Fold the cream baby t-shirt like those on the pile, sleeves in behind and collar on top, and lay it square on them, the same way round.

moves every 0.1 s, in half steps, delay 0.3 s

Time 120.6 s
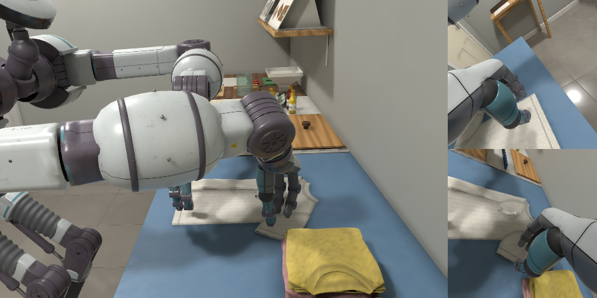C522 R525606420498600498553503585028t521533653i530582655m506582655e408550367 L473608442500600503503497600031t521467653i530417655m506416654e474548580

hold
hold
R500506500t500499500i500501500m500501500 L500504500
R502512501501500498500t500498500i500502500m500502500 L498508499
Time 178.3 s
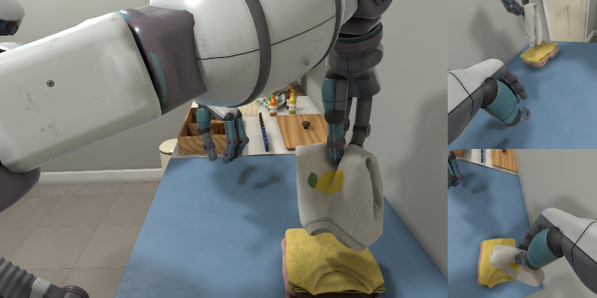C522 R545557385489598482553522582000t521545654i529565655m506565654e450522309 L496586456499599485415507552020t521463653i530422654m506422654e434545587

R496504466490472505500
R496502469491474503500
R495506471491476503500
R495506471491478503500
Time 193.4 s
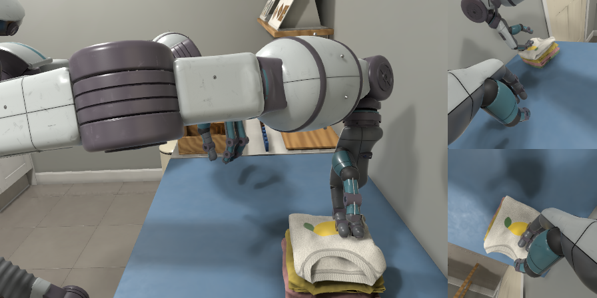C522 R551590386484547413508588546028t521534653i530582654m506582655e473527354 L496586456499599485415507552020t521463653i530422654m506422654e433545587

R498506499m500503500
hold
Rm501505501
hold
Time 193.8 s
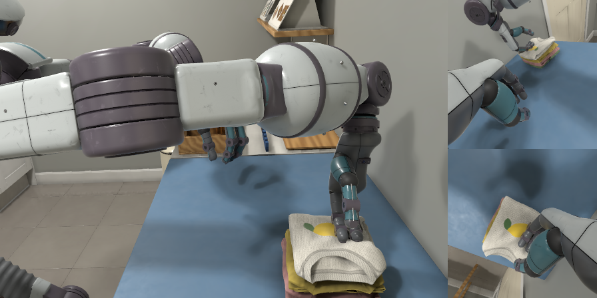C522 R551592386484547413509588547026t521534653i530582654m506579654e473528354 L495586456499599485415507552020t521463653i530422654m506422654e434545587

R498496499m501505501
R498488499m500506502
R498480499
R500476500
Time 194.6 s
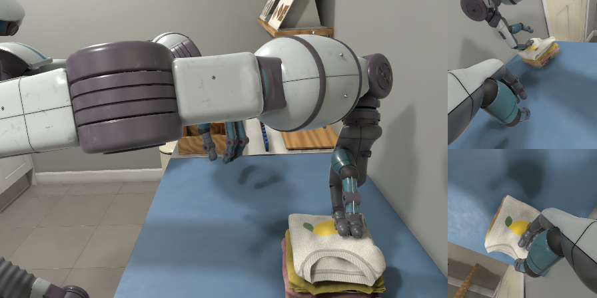C522 R550587386484547413508588546029t521534653i530582654m506585655e473526354 L496586456499599485415507552020t521463653i530422654m506422654e434545587

R488456497511504498500
R482454498511504498500
R478456500514506497500
R475458503515508495500
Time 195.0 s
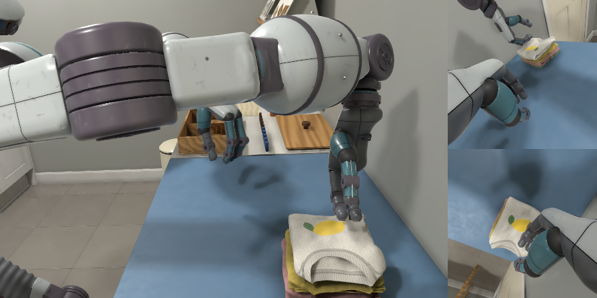C522 R549579386484551416510586550028t521534653i530582654m506582654e471521351 L496586456499599485415507552020t521463653i530422654m506422654e433545587

R472462503517510496500
R469466504517510496500
R469472504514510497500e482482465
R473476504511508498500
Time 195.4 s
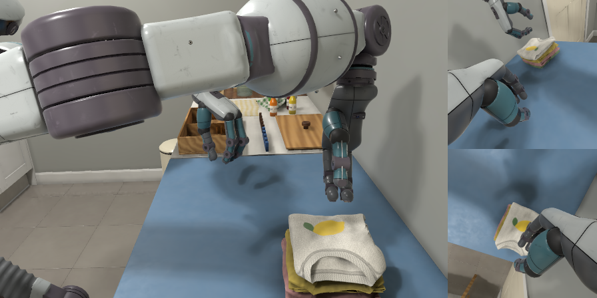C522 R544570386481560422515580558028t521534653i530582654m506582654e467517343 L496586456499599485415507552020t521463653i530422654m506422654e433545587

R483484504507506500500
R494494501
hold
hold
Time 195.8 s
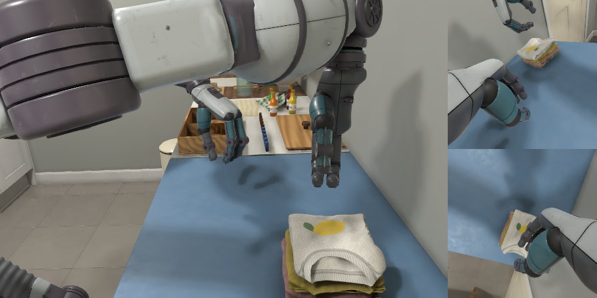C522 R538565387479566428519575564028t521534653i530582654m506582654e464514336 L495586456499599485415507552020t521463653i530422654m506422654e433545587

hold
R488500500504502498500t500498500i500503500m500502500 L496496502t500502500i500498500m500498500
R476500501507506497500t500494500i500506500m500506500 L493492507t500505500i500494500m500494500
R465498499508508495500t500491500i500509500m500509500 L491490511t500509500i500491500m500491500
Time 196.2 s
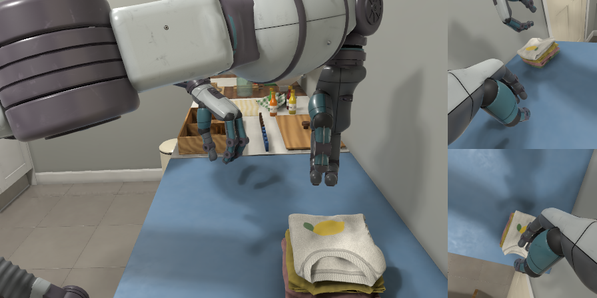C522 R538565387478567429519575564028t521534653i530582654m506582654e464514336 L496586456499599485415507552020t521463653i530422654m506422654e433545587

R461498498510510495500t500489500i500510500m500511500 L488488511t500510500i500490500m500490500
R456498498512510493500t500489500i500511500m500511500 L489486514t500511500i500489500m500489500
R453500498513512494500t500489500i500511500m500511500e470498447 L487484516t500511500i500489500m500489500
R449500498513512494500t500489500i500511500m500511500 L487484516t500512500i500489500m500489500
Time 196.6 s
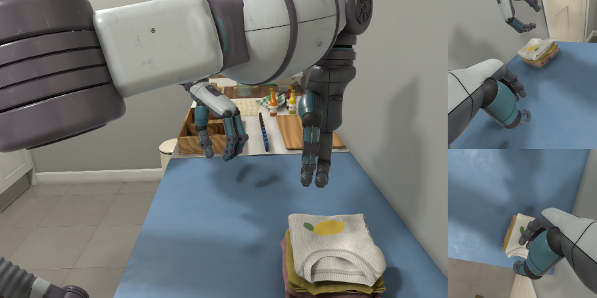C522 R532565388477571433525570566046t521525653i530591654m506591654e461515329 L494585458499599485415507552037t521471653i530413654m506413655e431544588

R448500500513514494500t500488500i500511500m500511500 L485484516t500512500i500489500m500489500
R445500500513514494500t500488500i500511500m500511500 L485484516t500512500i500489500m500489500
R445498500516514494500t501489500i500511500m500511500 L485484516t500511500i500489500m500489500
R444498497516514494500t501489500i500511500m500511500 L486484517t500511500i500489500m500489500
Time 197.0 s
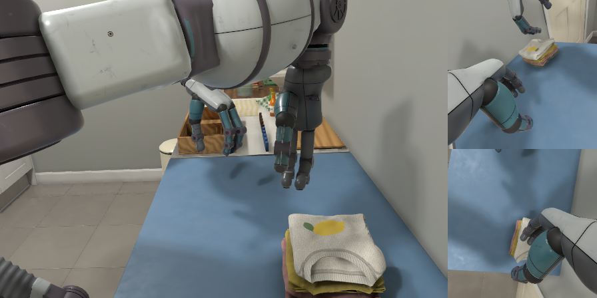C522 R522565388475578442534563570074t521511653i530605654m506606654e454515318 L491581461499599485415507552065t521485653i530399654m506399655e427544591

R444500497513514494500t500489500i500511500m500511500e458506447 L486484517t500511500i500489500m500489500
R448500500513514494500t500489500i500510500m500510500e458502451 L486484515t500511500i500490500m500489500
R452500500513512494500t500490499i500505501m500510500e460504455 L487486516t500511500i500494501m500489500
R455498499512512496500i500505499m500507500e464508460 L489486514t500510499i500490499m500489500
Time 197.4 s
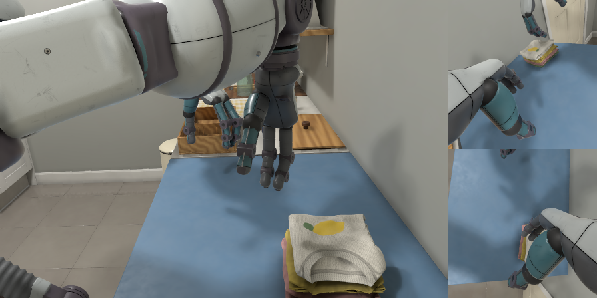C522 R510565388474584452543554572103t521497653i530620655m506620655e446517306 L488578465499599485415507552094t521499653i530384655m506385655e423543593

R458498499512510496500t500497499i500503499e465508463 L490486512t501507499i500492499
R463500498509510497500i500504499 L491490511
R471500498509508497500 L492492509
R483500501 L494494506t500501500
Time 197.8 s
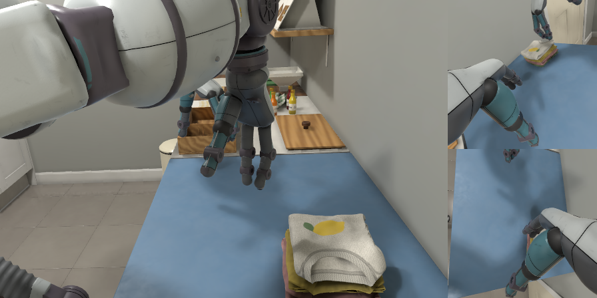C522 R501565389474589462551546573119t521487652i530625655m506630655e438518298 L486575467499599485415507552119t521512652i530372654m505371655e419542595

L499498502
hold
hold
hold
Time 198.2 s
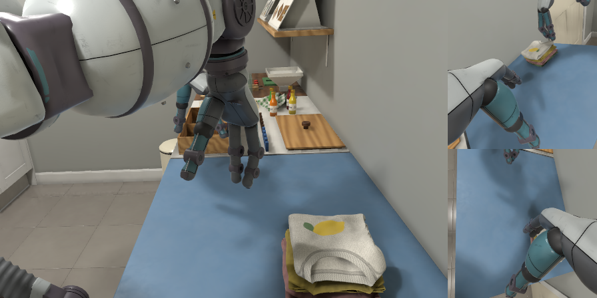C522 R497565388475591467555542573119t521486652i530630654m506630655e435519294 L484574469499599485415507552119t522514652i530372654m505370655e417542596

hold
hold
hold
hold
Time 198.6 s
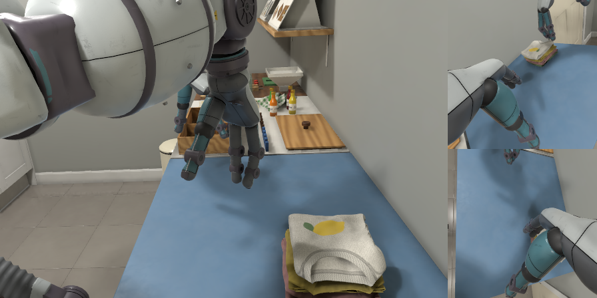C522 R497565388474591466554542573119t521486652i530630653m506630655e435519294 L484574469499599485415507552119t522514652i530372654m505370655e417542596

hold
hold
hold
hold
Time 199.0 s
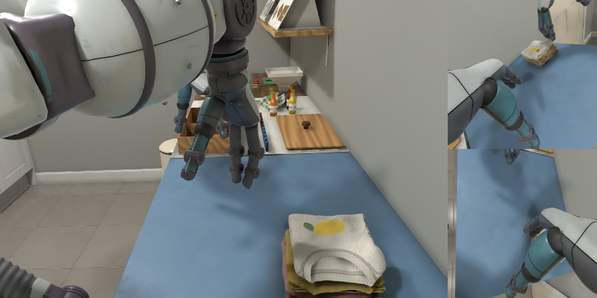C522 R497565389474591466554542573119t521486652i530630653m506630655e435519294 L484574469499599485415507552119t522514652i530372654m505370655e417542596

hold
hold
hold
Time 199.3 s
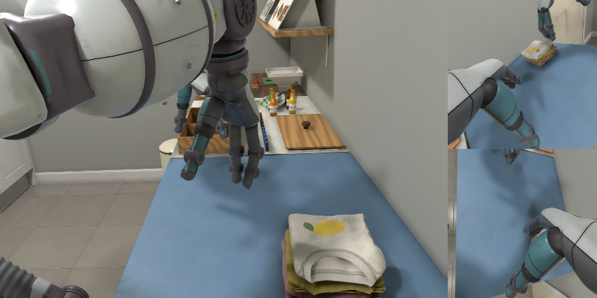C522 R497565388474591466554542573119t521486652i530630653m506630655e435519294 L484574469499599485415507552119t522514652i530372654m505370655e417542596

hold
hold
hold
hold
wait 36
done
